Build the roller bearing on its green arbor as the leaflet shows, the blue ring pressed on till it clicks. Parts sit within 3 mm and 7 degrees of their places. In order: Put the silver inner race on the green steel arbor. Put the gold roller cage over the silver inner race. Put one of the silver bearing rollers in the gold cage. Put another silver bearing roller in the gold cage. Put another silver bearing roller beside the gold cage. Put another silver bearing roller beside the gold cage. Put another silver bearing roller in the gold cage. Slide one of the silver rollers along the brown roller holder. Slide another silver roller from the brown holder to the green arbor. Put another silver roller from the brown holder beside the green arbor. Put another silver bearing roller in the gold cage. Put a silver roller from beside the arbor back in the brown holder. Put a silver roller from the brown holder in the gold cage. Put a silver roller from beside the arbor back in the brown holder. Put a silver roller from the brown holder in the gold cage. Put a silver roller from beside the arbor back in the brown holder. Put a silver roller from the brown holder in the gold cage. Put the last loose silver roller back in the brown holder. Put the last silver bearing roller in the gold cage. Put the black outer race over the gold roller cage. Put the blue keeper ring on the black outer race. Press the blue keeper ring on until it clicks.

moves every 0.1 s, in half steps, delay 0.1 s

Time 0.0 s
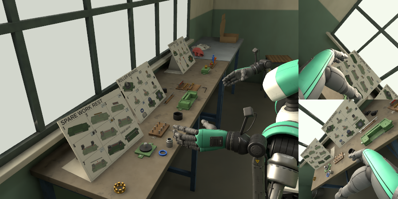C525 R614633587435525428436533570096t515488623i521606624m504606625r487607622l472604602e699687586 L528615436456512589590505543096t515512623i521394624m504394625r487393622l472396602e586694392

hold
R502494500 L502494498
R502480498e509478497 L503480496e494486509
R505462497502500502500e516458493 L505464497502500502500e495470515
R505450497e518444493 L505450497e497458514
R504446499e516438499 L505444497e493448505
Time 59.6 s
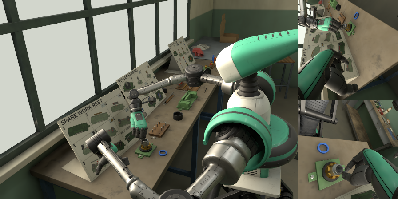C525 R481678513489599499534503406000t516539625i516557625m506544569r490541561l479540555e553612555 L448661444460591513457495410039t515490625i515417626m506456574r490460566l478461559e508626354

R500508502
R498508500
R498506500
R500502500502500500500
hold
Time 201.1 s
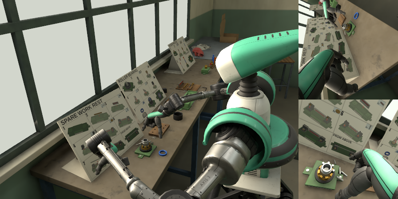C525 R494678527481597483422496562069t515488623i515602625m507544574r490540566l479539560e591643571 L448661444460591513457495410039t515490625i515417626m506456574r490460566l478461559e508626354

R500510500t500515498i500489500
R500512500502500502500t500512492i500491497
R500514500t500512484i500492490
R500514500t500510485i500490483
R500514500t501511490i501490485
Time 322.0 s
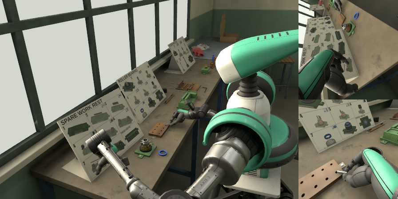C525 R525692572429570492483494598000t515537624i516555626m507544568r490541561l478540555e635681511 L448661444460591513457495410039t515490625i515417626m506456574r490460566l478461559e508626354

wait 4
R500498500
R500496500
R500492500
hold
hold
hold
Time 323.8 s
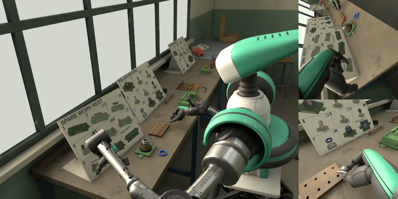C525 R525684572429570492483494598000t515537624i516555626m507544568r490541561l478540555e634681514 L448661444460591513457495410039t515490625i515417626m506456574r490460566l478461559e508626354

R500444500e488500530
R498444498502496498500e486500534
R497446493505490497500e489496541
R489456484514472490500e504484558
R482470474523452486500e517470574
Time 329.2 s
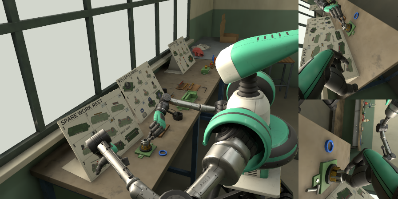C525 R492679517432567470533492406000t515537624i516555626m507544568r490541561l478540555e594665557 L448661444460591513457495410039t515490625i515417626m506456574r490460566l478461559e508626354

R500502500
R500502500
hold
hold
hold
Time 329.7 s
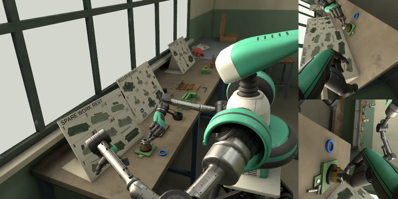C525 R492680517432567470533492406000t515537624i516555626m507544568r490541561l478540555e594665556 L448661444460591513457495410039t515490625i515417626m506456574r490460566l478461559e508626354

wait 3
Ri501495498
R502502500
hold
R502502500
hold
hold
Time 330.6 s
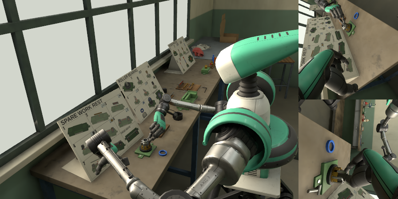C525 R492680517432567470533492406000t515537624i516555625m507544568r490541561l478540555e595665556 L448661444460591513457495410039t515490625i515417626m506456574r490460566l478461559e508626354

hold
R500500500
hold
hold
R500498500t501502499i500497499
R500496500t500501500i500499500
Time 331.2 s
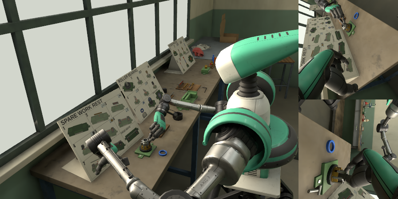C525 R492680517432567470533492406000t515537624i516555625m507544568r490541561l478540555e595665556 L448661444460591513457495410039t515490625i515417626m506456574r490460566l478461559e508626354

Rt500499500i500501500
R500496500t500499500i500501500
R500496500t500498500i500502500
R500492500t500498500i500503500
R502486500t500497500i499505500m500500502r500500501l500500501
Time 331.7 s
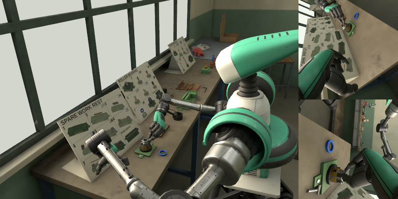C525 R492680517432567470533492406001t515534624i516557625m507544568r490541561l478540555e594665557 L448661444460591513457495410039t515490625i515417626m506456574r490460566l478461559e508626354

R504480501t500498500m500499503r500500502l500499502
R510470502m500499503r500500503l501498503
R515462505i500502500m500500502l501499503
R517468505m500500502r500500502
R513478504m499500502r500500502
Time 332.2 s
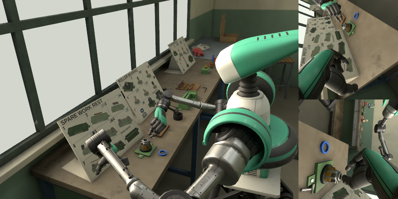C525 R495672518432567470533492406005t515532624i516561625m507543572r490541564l479539558e596663559 L448661444460591513457495410039t515490625i515417626m506456574r490460566l478461559e508626354

R508490503l500500501
hold
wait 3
Rt500499501i500502501
Rt500490502i499513502
Rt499474502i498528501
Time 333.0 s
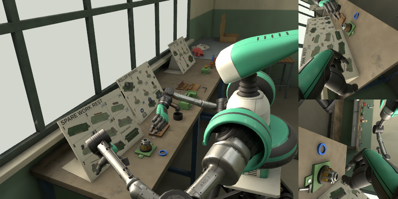C525 R496670519432567470533491406006t515532624i516562626m506543574r490541565l479539559e596663559 L448661444460591513457495410039t515490625i515417626m506456574r490460566l478461559e508626354

Rt500464499i500536498
Rt500467496i500529496
Ri501516497
Rt500491498
hold
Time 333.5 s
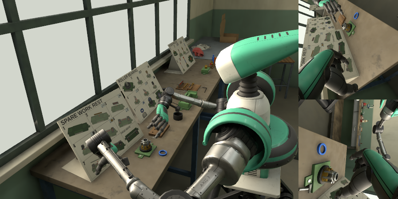C525 R496670519432567470533491406068t515490623i515604624m506543574r490541565l479539559e596663559 L448661444460591513457495410039t515490625i515417626m506456574r490460566l478461559e508626354

hold
hold
R500498500497510495500t501502501i500494502
R498498502494522491500t500507502i499489502
R497498504493536484500t500512501i500487501
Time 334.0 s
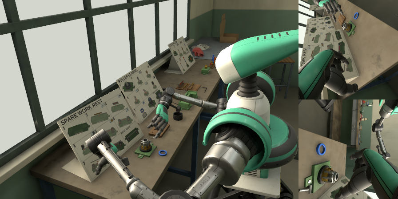C525 R496670519432569474526488404067t515490624i515599626m506543574r490541565l479539559e597663559 L448661444460591513457495410039t515490625i515417626m506456574r490460566l478461559e508626354

R495498505489546480500t500513501i500489497
R495498505487550479500t500510500i500490491
R495496507487552479500i500489483
R495496507488552477500t500502497i501490486
R493496507488552477500t500505492i501491492
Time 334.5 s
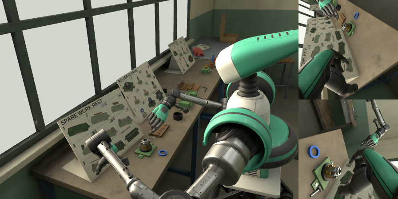C525 R494670522440580495479478405042t515504624i516578610m506543574r490541565l479539559e603662560 L448661444460591513457495410039t515490625i515417626m506456574r490460566l478461559e508626354

R493498507488552477500t501511484i501497498
R493496507488552477500t501510484i501497499
R493496507488552477500t501510490i500498500
R490496508487552479500t499500502i500496499
R490496508487552479500t500508500i502489497m501500498r500500498l500501498e474514485
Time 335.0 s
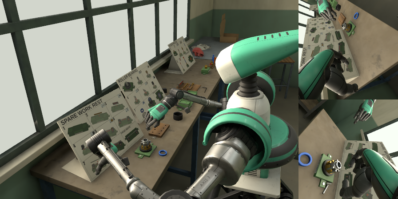C525 R493670524457590508438477425025t516518607i517573607m506543574r490541565l479539559e602662560 L448661444460591513457495410039t515490625i515417626m506456574r490460566l478461559e508626354

R492496509488552477500t500501498i500501500m500500501r500500501l500500501e467514482
R492496509488552477500t500499496i499504501l500500501
R490496510488552477500t501499499
R490498510488550477500t501501500
R490498510490550478500t500502500
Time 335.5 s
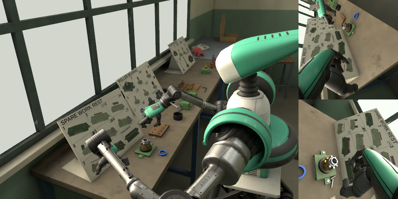C525 R492670526482598511407487465023t517520607i517572607m506543575r490541566l478539560e593665556 L448661444460591513457494410039t515490625i515417626m506456574r490460566l478461559e508626354

R492498513490552478500
R492498513488552477500
R492498513488552477500
R492500511490550478500
R490508510489548480500
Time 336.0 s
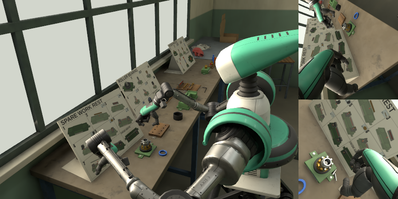C525 R490670529508600501402508515022t516521607i517573607m506543575r490541566l478539560e578664550 L448661444460591513457494410039t515490625i515417626m506456574r490460566l478461559e508626354

R488520510491542482500
R487540506494526489500
R486558499497510493500
R491560496500502498500
R492550497
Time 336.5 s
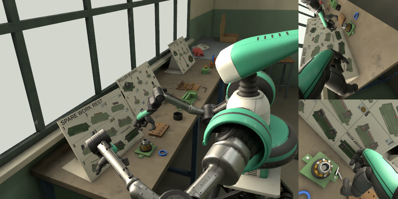C525 R487681530518598493408519535022t516521607i517573607m506543575r490541566l478539560e575666546 L448661444460591513457495410039t515490625i515417626m506456574r490460566l478461559e508626354

R496540497
R498532500
R500518500
hold
hold
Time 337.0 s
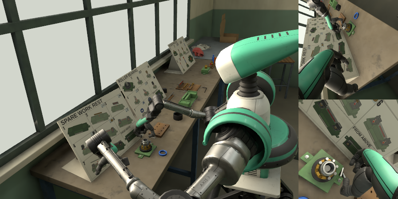C525 R487688530517598494408518535022t516521607i517573607m506543575r490541566l478539560e577668545 L448661444460591513457495410039t515490625i515417626m506456574r490460566l478461559e508626354

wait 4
R502508500
R502516500498502502500
R502524498497502504500
R502526498499502504500
R502524498
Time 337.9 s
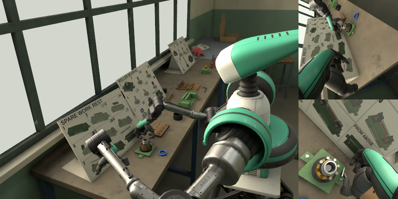C525 R487692530516598493408517535022t516521607i517573607m506543575r490541566l478539560e580670545 L448661444460591513457495410039t515490625i515417626m506456574r490460566l478461559e508626354

R500518500
R500516500
R500512500
hold
hold
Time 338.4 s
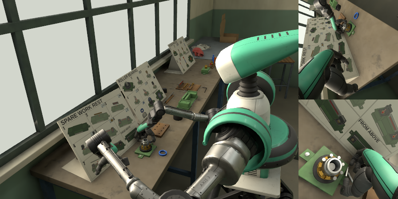C525 R487696529515599493408517536022t516521607i517573607m506543575r490541566l478539560e581671544 L448661444460591513457495410039t515490625i515417626m506456574r490460566l478461559e508626354

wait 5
R500502500
R502504500
R502506500
R500504500
hold
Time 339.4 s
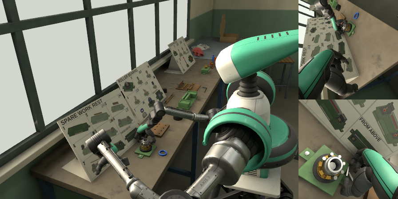C525 R487697530515599493408517536022t516521607i517573607m506543575r490541566l478539560e582671544 L448661444460591513457495410039t515490625i515417626m506456574r490460566l478461559e508626354

R500500500
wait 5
R500500500
R500502500t500503500i500498500
Rt501505500i501495500
hold
Ri501495500
Ri500501500
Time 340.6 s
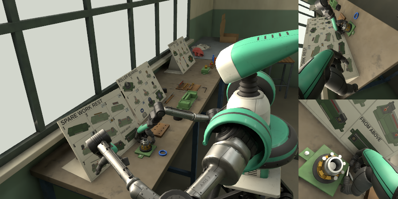C525 R487698530515599493408517536015t517526606i517568608m506543575r490541566l478539560e582671544 L448661444460591513457495410039t515490625i515417626m506456574r490460566l478461559e508626354

Rt500502500
Rt500503500
Rt501504500
hold
Rt500498500
Rt500500499i500497499m500500498r500500498l501500499
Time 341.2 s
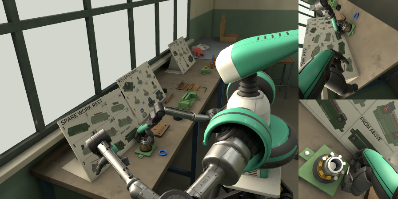C525 R487698530515599493408517536014t517528606i517570608m506543575r490541566l478539560e582671544 L448661444460591513457495410039t515490625i515417626m506456574r490460566l478461559e508626354

Ri500496499m501500497r500500497l501500497
Rt500502500m501500497
Rm500500497r500500497l500500497
Rm500500497r500500497
Rm500500497r500500497l500501498
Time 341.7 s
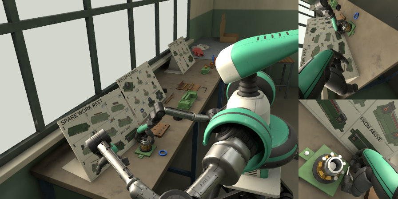C525 R487698530515599493408517536013t517528606i517569607m506543570r490541562l479539556e582671544 L448661444460591513457495410039t515490625i515417626m506456574r490460566l478461559e508626354

Rt500502499m500500497l500501498
Rr499501498
hold
hold
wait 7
R502498500
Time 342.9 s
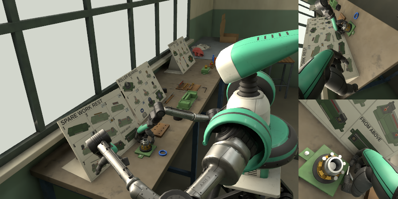C525 R487698530515599493408517536013t517528606i517569607m506543567r490541559l478540554e582671544 L448661444460591513457495410039t515490625i515417626m506456574r490460566l478461559e508626354

R502496500
R500496500
R500494500m500501499
R500494500
hold
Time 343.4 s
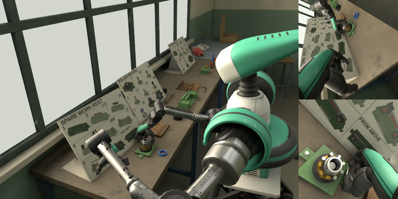C525 R487697530515599493408517536013t517528606i517568607m506544566r490541559l478540554e582671544 L448661444460591513457495410039t515490625i515417626m506456574r490460566l478461559e508626354

Rm500500501
R500498500t500501500r500500501
Ri500499500l501500501
Rm500500501
Rt500501500i500499500
Ri500498500
Rt500502500r500500499
Ri500498500m500500499l500500499
hold
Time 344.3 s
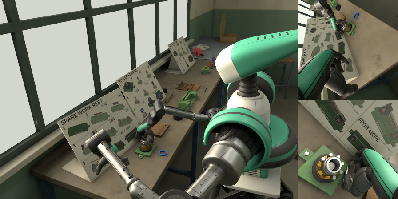C525 R487696530515599493408517536008t517532605i518564607m506544567r490541560l479540554e581671544 L448661444460591513457495410039t515490625i515417626m506456574r490460566l478461559e508626354

Rt500501500i500498500m500500499r500501499
Rt500502500m500500499
hold
Ri500498500
Rt500501500
hold
Rt500502500i500499500
Ri500498500
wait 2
Rt500501500
Ri500499500
hold
Rt500501500i500498500
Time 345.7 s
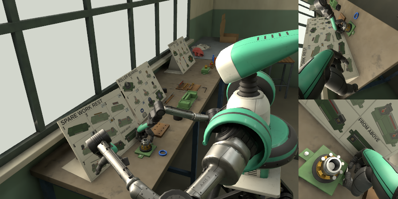C525 R487696530515599493408517536000t517537605i518559607m506544566r490542559l478540554e581671544 L448661444460591513457495410039t515490625i515417626m506456574r490460566l478461559e508626354

hold
Rt500502499
Ri500499499
hold
hold
Ri500499500
hold
hold
Rt500501500i500499500
hold
hold
Ri500499500
hold
hold
Rt500501500i500499500
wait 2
R502490500m500500501
R504482503502500502500t500496501i499502501m500500502r500500502l500500502
R511482508506500513500t500492502i499506501m500501504r500499505l501498503
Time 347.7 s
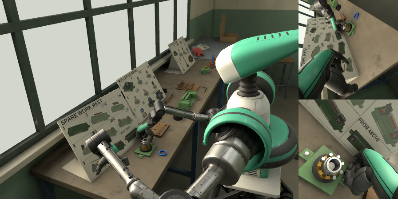C525 R487696530515599493408517536000t517540605i519556607m506544566r490542559l478540554e581670544 L448661444460591513457495410039t515490625i515417626m506456574r490460566l478461559e508626354

R518490513508502522500t500491502i499506501m500500505r500500504l501498503
R521498516509502526500t500494501m500500504r500500502l501499503
R520504514508502522500r500500502
R511512508504500513500m500500502
R504514503l500500501
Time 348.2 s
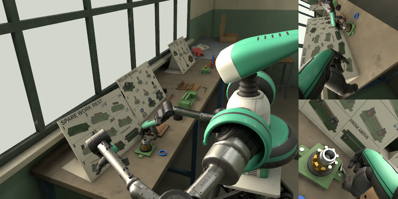C525 R491694533497600500407497538008t517531606i518563608m506544572r490541564l479538558e594673547 L448661444460591514457495410039t515490625i515417626m506456574r490460566l478461559e508626354

R500510502m500500502r500499501
R500504500502500500500
Rl500501501
hold
hold
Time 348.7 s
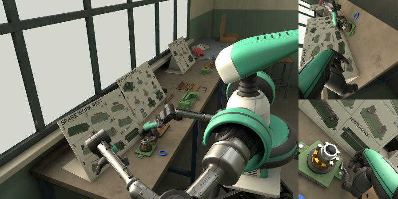C525 R491696534496600501407496537008t517531606i518563608m506544574r490540566l479539560e595673547 L448661444460591513457495410039t515490625i515417626m506456574r490460566l478461559e508626354

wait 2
R500500502t500498500i500502500
hold
R500502502
hold
R500506500
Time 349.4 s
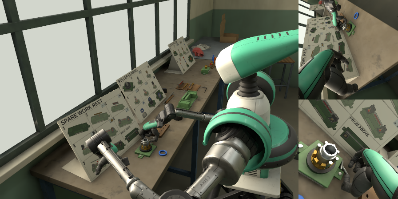C525 R491696534496600501407496537010t517529606i518565608m506544574r490540566l479539560e595673547 L448661444460591513457495410039t515490625i515417626m506456574r490460566l478461559e508626354

R500506500
R500508500
R500506500
R500506498
R500504498
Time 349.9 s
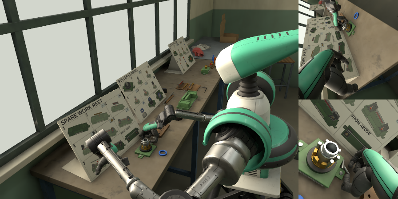C525 R491698534496600501407496537010t517529606i518565608m506544574r490540566l479539560e595673547 L448661444460591513457495410039t515490625i515417626m506456574r490460566l478461559e508626354

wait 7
R500500502
hold
R497500504500502500500
R497500506500504500500
R497500506500508500500
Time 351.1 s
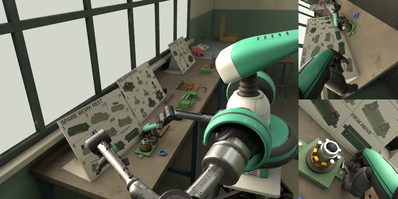C525 R490699535496600501408496538010t517529606i518565608m506544574r490540566l479539560e595673547 L448661444460591513457495410039t515490625i515417626m506456574r490460566l478461559e508626354

R497498506500512500500
R497498506500514500500
R499500506500514500500
R499500506500514500500
R497500506500514500500
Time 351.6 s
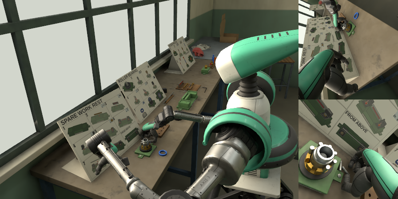C525 R490699536496600501412496548010t517529606i518565608m506544574r490540566l479539560e594674545 L448661444460591513457495410039t515490625i515417626m506456574r490460566l478461559e508626354

R497500506500512500500
R497500506500512500500
R499498506500512500500
R499498506500512500500
R499500504500510500500
